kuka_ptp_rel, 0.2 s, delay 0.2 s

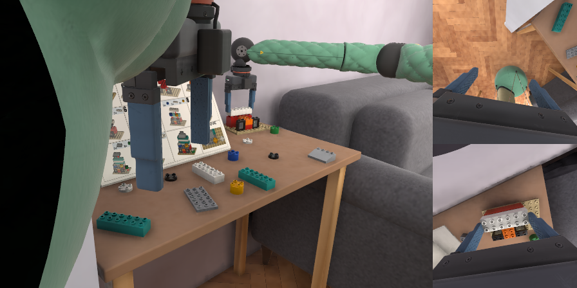R joints 88 44 -86 77 -92 91 -130, 930 -355 816, 0 0 -100, -29 -96 0, 94. L joints 80 93 -52 141 112 -106 76, 407 434 995, 0 0 -100, 41 -91 0, 110. Torso joints 480. Base. Camera 177 645 1113, 62 -71 -34, -75 -66 3

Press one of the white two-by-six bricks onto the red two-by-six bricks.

R: PTP_REL {A1 -0.05, A2 0.70, A3 -0.06, A4 1.65, A5 -1.31, A6 -1.26, A7 0.94}
R: GRIP(84.7)
